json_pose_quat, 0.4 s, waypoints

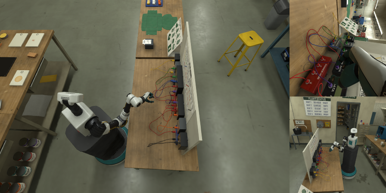R 555 -272 255, 50 -59 -64, 75 67 -3, 20, tips 15 23 124, 15 71 125, 6 44 74, -10 40 66, -21 39 60. Base. Camera 64 -714 1562, 31 35 -88, 68 -73 -5
{"arm": {"position": [0.555, -0.272, 0.255], "rotation": [0.381, 0.364, 0.829, -0.187], "gripper": 0.020, "thumb": [0.015, 0.023, 0.124], "index": [0.015, 0.071, 0.125], "middle": [0.006, 0.044, 0.074], "ring": [-0.010, 0.040, 0.066], "little": [-0.021, 0.039, 0.060]}, "base": [0.000, 0.000, 0.000]}

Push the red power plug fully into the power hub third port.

{"done": true}
